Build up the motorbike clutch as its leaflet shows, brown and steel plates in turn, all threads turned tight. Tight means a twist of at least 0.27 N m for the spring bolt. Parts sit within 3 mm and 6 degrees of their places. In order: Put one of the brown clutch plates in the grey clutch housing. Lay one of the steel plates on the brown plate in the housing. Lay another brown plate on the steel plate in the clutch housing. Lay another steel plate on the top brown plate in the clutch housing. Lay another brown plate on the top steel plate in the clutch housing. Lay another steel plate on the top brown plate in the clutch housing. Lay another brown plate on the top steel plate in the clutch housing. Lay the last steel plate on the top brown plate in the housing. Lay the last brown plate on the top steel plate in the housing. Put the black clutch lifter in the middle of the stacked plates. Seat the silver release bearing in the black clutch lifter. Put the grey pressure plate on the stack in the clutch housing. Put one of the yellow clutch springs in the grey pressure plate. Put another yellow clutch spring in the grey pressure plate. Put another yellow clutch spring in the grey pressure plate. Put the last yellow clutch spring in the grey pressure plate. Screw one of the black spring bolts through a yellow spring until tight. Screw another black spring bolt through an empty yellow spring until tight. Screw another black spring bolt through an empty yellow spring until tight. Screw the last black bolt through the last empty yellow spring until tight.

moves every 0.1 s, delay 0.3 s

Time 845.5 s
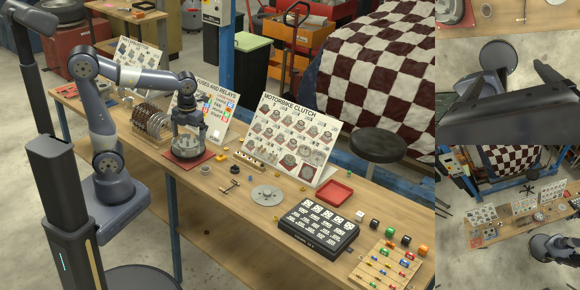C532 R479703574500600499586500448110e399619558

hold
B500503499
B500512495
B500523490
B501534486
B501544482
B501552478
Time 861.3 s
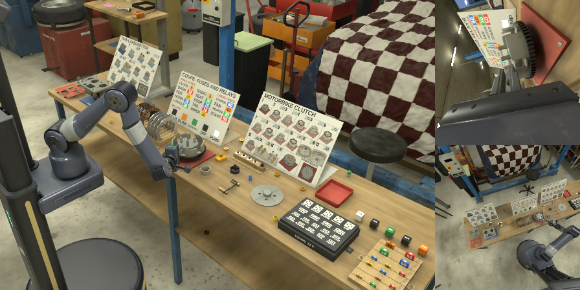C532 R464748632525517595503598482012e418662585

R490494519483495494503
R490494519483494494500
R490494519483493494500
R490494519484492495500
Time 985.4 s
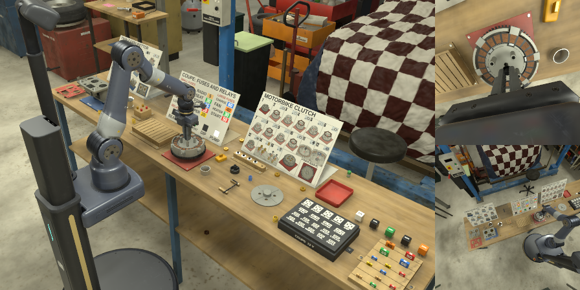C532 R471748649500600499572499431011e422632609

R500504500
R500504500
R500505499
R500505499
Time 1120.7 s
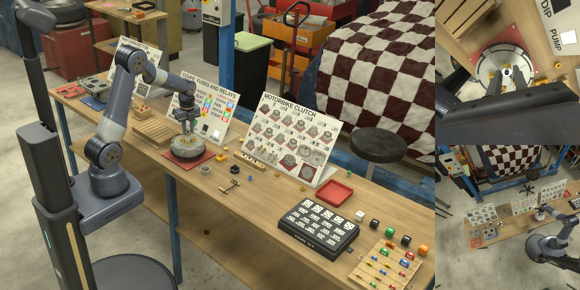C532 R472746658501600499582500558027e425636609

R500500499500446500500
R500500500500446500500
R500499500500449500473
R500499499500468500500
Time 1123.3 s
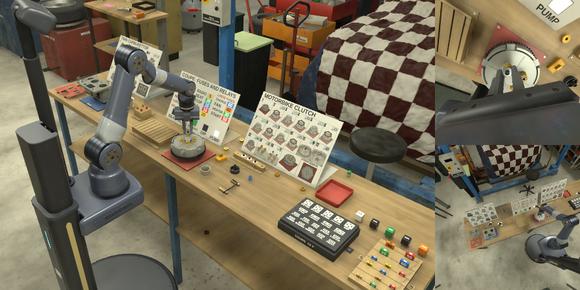C532 R472747658500600499600499494019e425636609

R502500500500554500500
R502500500500555500500
R502500499501554499500
R502500499501554499500
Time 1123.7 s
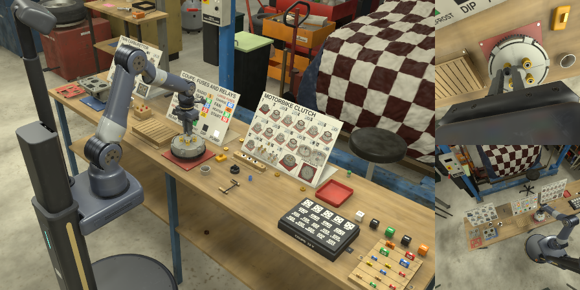C532 R472747658500600499564499423019e425636609

R502500499500554500500
R502500499500554500500
R502500499500555499500
R502500498500554499500
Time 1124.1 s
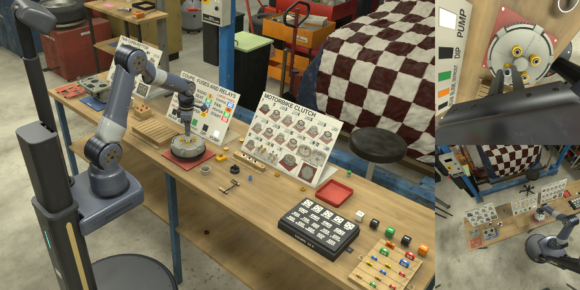C532 R472747658500600499497499400019e425636609

R502500498500555499500
R501500498500554499500
R501500498500554500500
R501500498500554500500
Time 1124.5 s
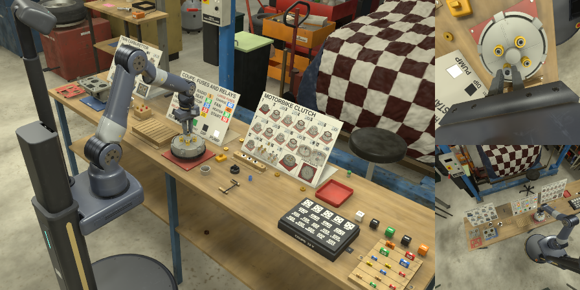C532 R472747658500600499418500443019e426636609

R501500498500551500510
R501500498500532499508
R501500498500509499500
R499499499500480500500
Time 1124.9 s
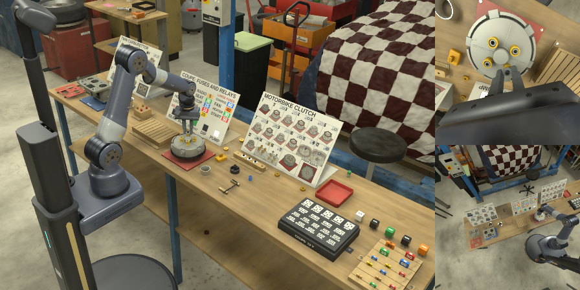C532 R472747658500600500403500522019e426636609

R499499499500457500500
R500500499500447500500
R500500499500445500500
R500499499500445500500
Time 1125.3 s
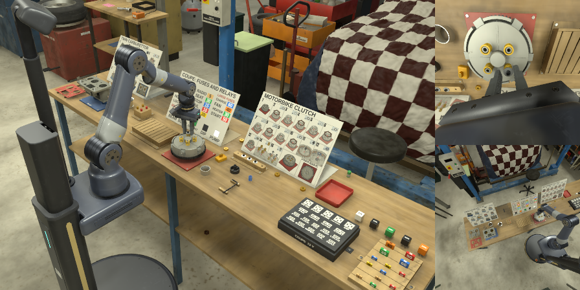C532 R472747658501600500407501537027e426636609

R500499500500446500500
R500500500500446500500
R500500499500446499500
R500499499500447499500
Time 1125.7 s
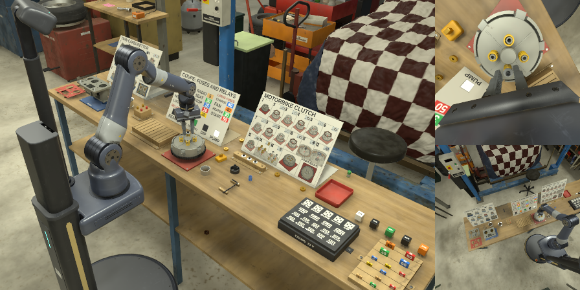C532 R472747658500600500410500457027e426636609

R499499499500446500500
R499500499499445500500
R500500499499445500500
R500499499500446500500
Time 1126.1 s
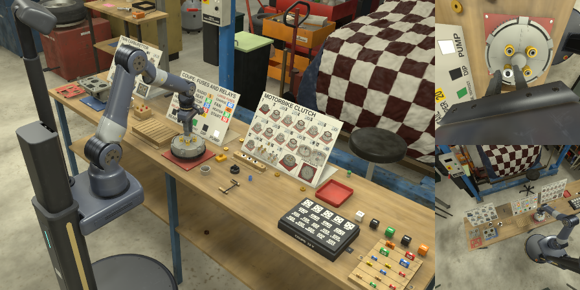C532 R472747658501600500470500405027e426636609

R500499499500446500500
R500499499500446500500
R500500499500446500500
R500500499500446500500
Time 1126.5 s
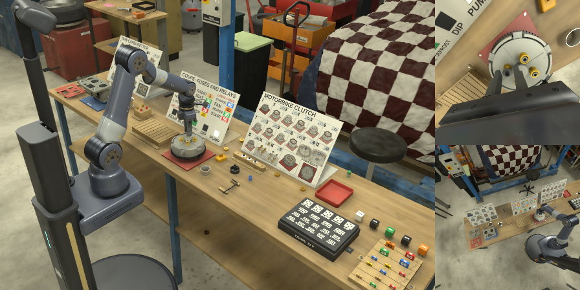C532 R472747658501600499551499414027e426636609

R500499499500446500500
R500499500500447499500
R500499500500446499500
R499500499500446500500
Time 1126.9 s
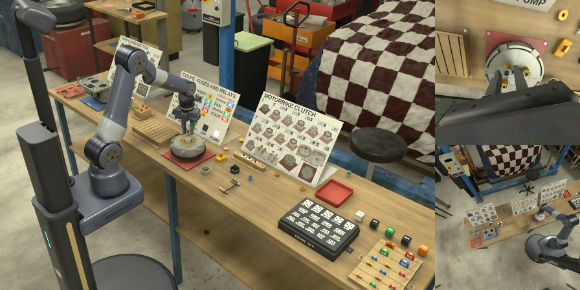C532 R472747658500600500598500479027e426636609

R499500499500446500500
R500500499500446500500
R500499499500446499500
R500499499500446499500
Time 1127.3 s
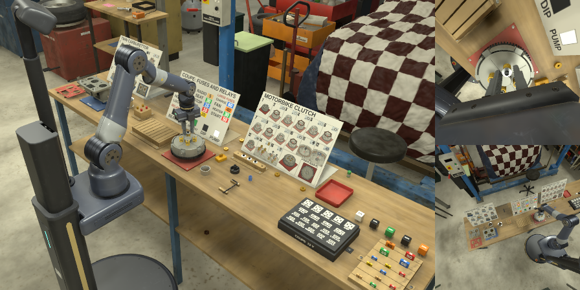C532 R472747658500600500582500558027e426636609

R500499499499446500500
R500500499499446500500
R500500499500449500473
R500499499501467500500
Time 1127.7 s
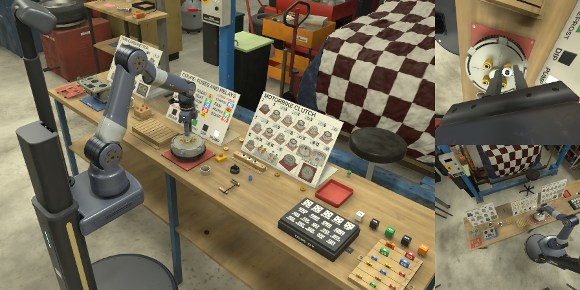C532 R472747658501600500513500599027e425636609

R500499499501488500500
hold
R500499498500500500500
hold
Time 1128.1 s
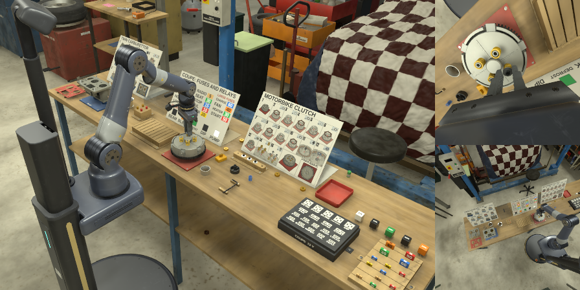C532 R472747658500600499450501586022e426636609

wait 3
R500499498500523500500
R500499498500547500500
R500499498500555500500
R500499499500554500500
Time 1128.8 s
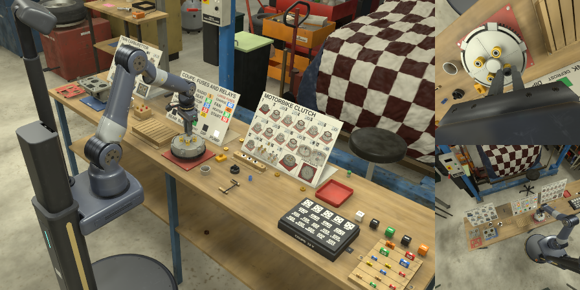C532 R472747658500600500445500583019e426636609

R500499499500554500500
R500499499501554500500
R500499499501554500500
R500499499500555500500
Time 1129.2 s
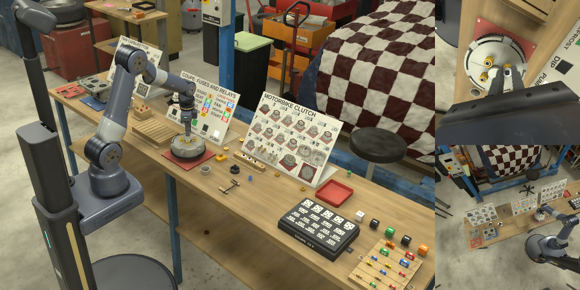C532 R472747658501600499518501598019e426636609

R500499500500554500500
R500499500501553500500
R501499500501554500500
R501499500501555500500
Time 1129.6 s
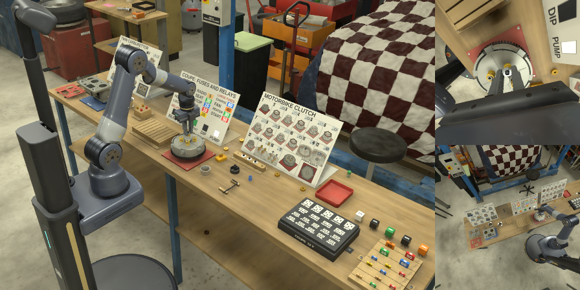C532 R472747658500600499585500553019e426636609

R501499500500554500500
R501499500500553500500
R501499500501553499500
R502499500501554499500
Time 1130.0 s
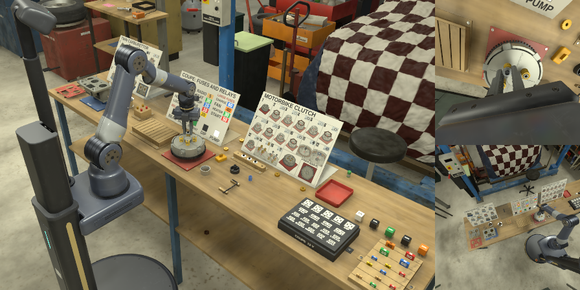C532 R472747658500600499596500473019e426636609

R502499500501555500500
R502499499500555500500
R502499499500554499500
R502500499501554499500
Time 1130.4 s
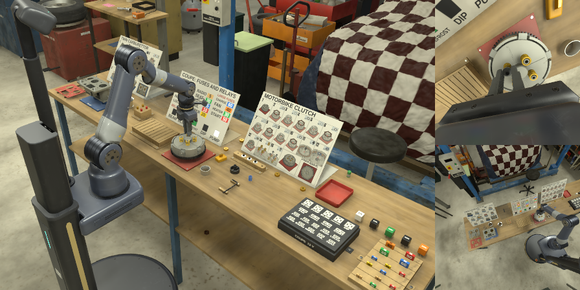C532 R472747658500600499547499412019e426636609

R502500499501554500500
R502500499500555500500
R502500498500555499500
R502500498500554499500
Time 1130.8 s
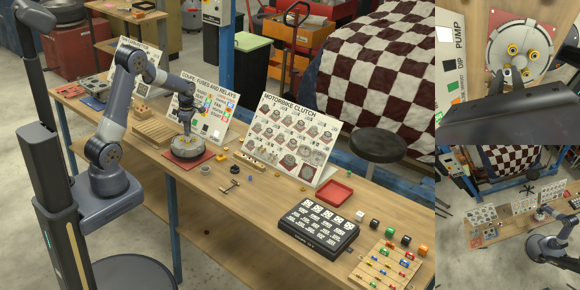C532 R472747658500600499466499406019e426636609

R502500498500554500500
R501500498500555499500
R501500498500554499500
R501500498500551500510
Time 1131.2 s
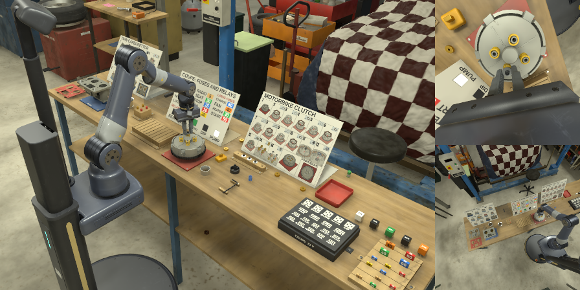C532 R472747658500600499408500461019e426637609

R501500498500532500508
R500500498500509499500
R500499499500480499500
R500499499500457500500
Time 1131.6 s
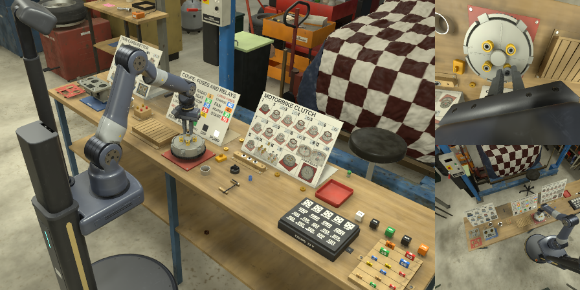C532 R472747658500600500408500540021e426637609

R500500499500448500500
R499500499500446500500
R499499499500446500500
R500499499500446500500
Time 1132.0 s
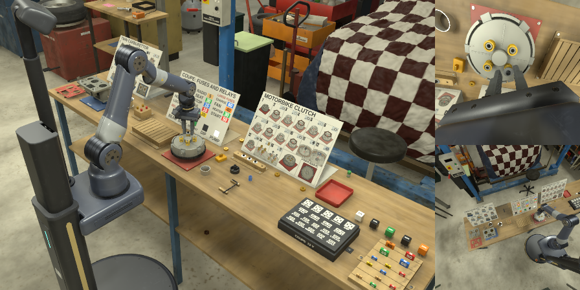C532 R472747658500600500402500518027e426637609

R500499499500446499500
R500500499500446499500
R500500499500445500500
R500500499500446500500
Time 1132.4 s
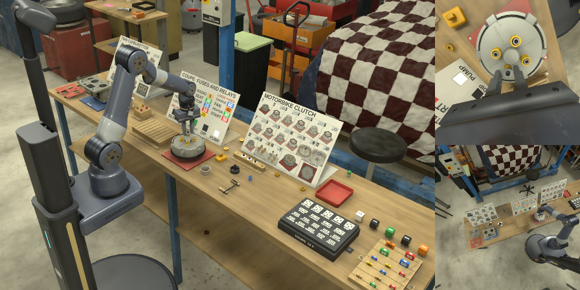C532 R472747658500600499420500440027e426637609

R500499499500446500500
R499499499499446500500
R500499500499446500500
R500500500500445500500
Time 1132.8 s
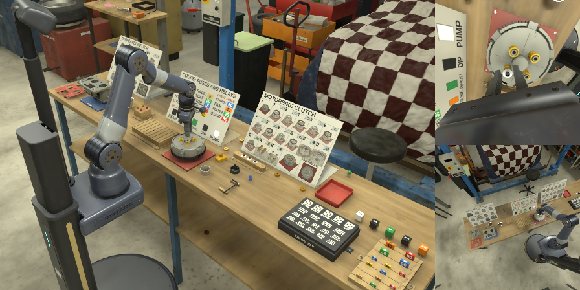C532 R472747658501600500480500402027e426636609

R500500499500447500500
R500499499500446500500
R499499499500446500500
R500499499500446500500
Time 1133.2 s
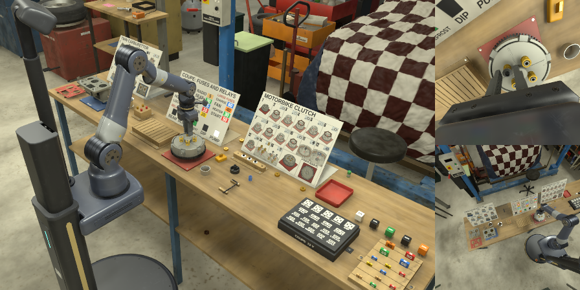C532 R472747658500600499567499425027e426637609

R500500499500446500500
R500500499500446499500
R500499499500446499500
R499499499500447500500
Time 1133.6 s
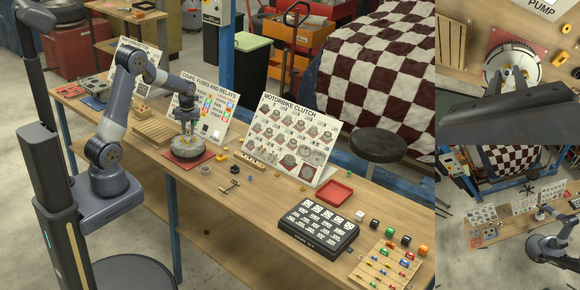C532 R472747658500600499599500488027e426637609

R500500499500446500500
R500500499500445500500
R500499499500446500500
R500499499500446500500
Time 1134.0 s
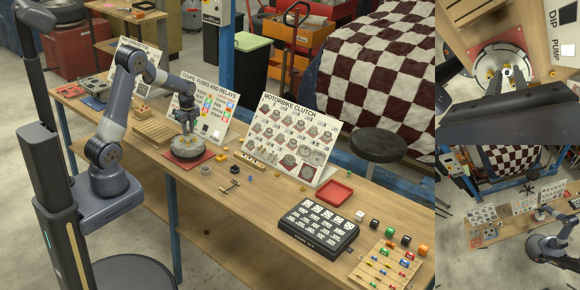C532 R472747658501600500569500572027e426636609

R500499500500447499500
R499500500500449499473
R499500499500468500500
R500499499500488500500
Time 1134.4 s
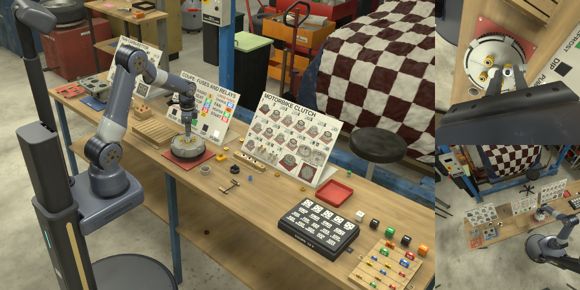C532 R472747658500600500493500600027e426637609

hold
hold
R500499498500523500500
R500499498500546500500
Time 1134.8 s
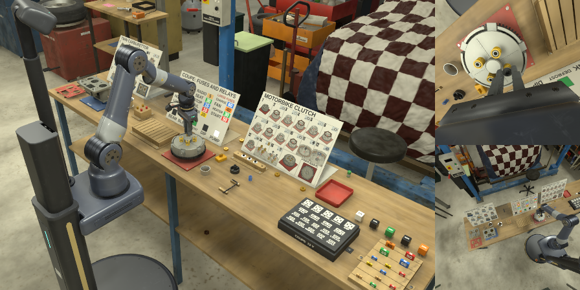C532 R472747658501600499446501584020e426637609

R500499499500553500500
R500499499500553500500
R500499499501555500500
R500499499501555500500
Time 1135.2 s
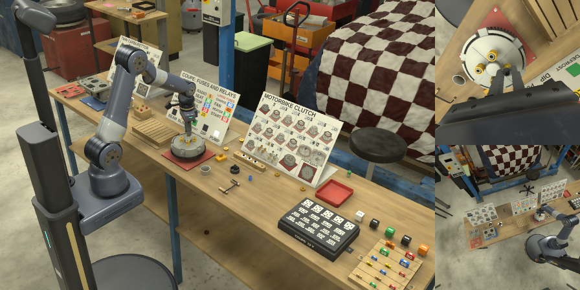C532 R472747658501600500477501597020e426636609

R500499499500553500500
R500499499500554500500
R500500500501554500500
R500500500501554500500
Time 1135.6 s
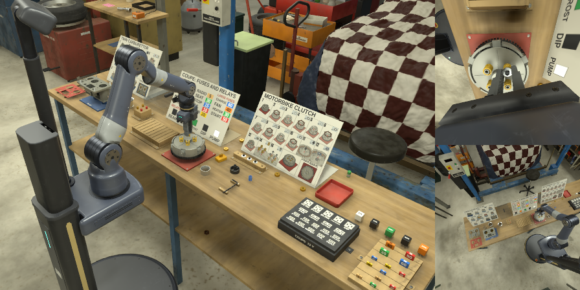C532 R472747658501600500548500588020e426636609

R501500500501554500500
R501500500500554500500
R501500500500555500500
R501500500501554500500
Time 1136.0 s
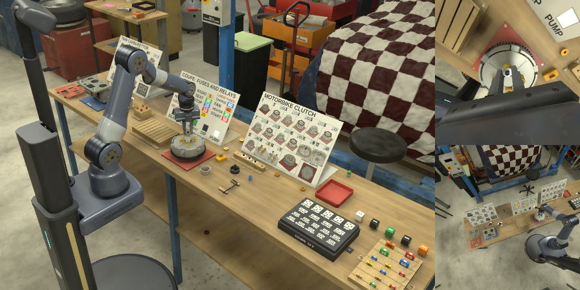C532 R472747658501600499599500515020e426636609

R501500500501553500500
R502500500501554500500
R502500500501555499500
R502500499500554499500
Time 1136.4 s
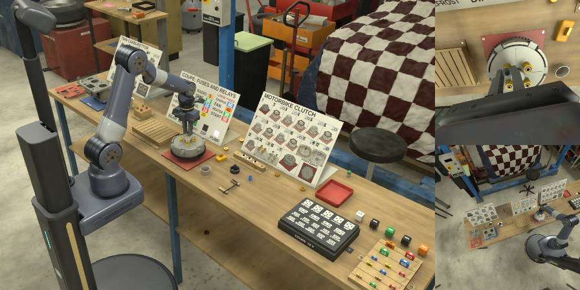C532 R472747658500600499578499437020e426637609

R502500499500554500500
R502500499501555500500
R502500499501554499500
R502500499500554499500
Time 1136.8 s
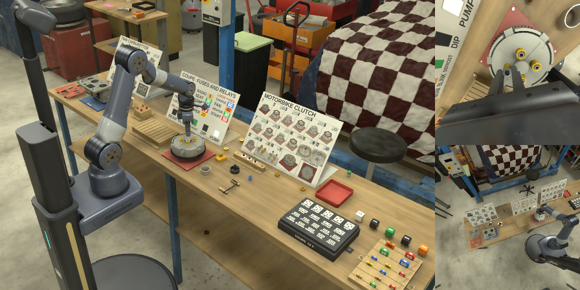C532 R472747658500600499507499400020e426637609

R502500498500554500500
R502500498500554500500
R502500498500554499500
R501500498500554499500
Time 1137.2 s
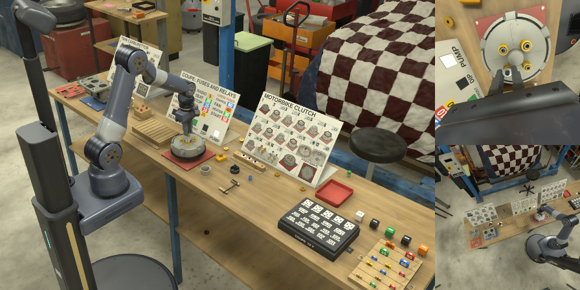C532 R472747658500600499431500427020e426637609

R501500498500554500500
R501500498500551500510
R501500498500532500508
R500500498500508500500
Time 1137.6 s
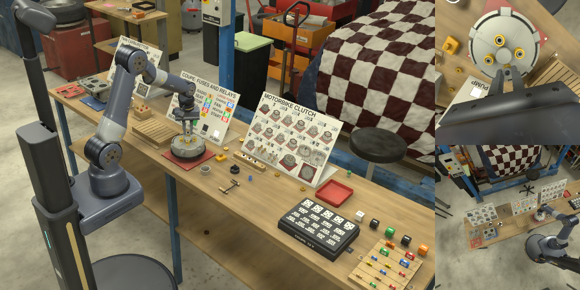C532 R472747658500600500400500501020e426637609

R500500499500480500500
R500499499500458499500
R500499499500449499500
R499499499499448500500
